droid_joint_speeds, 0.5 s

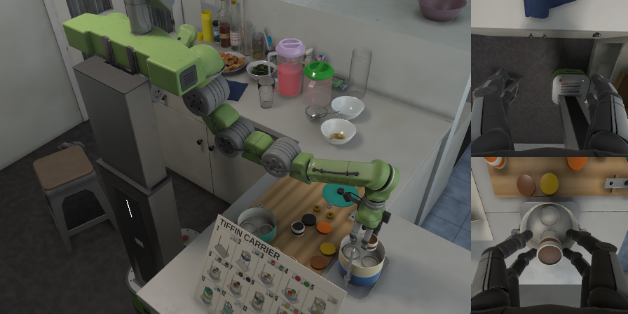R joints 85 38 37 35 122 145 36, 129 -768 167, -1 2 -100, 100 2 -1, 52, tips 19 -34 147, 18 34 146, -18 29 149, -18 -29 149. L joints 10 -26 92 50 68 -157 148, 459 262 151, 0 0 -100, 0 -100 0, 126, tips 18 74 147, 18 -74 147, -18 -74 147, -18 74 147. Torso joints 700. Base. Camera -746 -1049 1253, 56 50 -66, 64 -77 -5

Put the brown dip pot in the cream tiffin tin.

[0.01, 0.16, -0.28, 0.00, 0.17, -0.22, 0.18, 0.59, 0.000, 0.000, 0.000, 0.000, 0.000, 0.000, 0.000, 0.000, 0.000, 0.000, 0.000, 0.000, 0.00, 0.00, 0.00, 0.00, 0.00, 0.00, 0.00, 0.00, 0.000, 0.000, 0.000, 0.000, 0.000, 0.000, 0.000, 0.000, 0.000, 0.000, 0.000, 0.000, 0.000, 0.000, 0.000, 0.000]
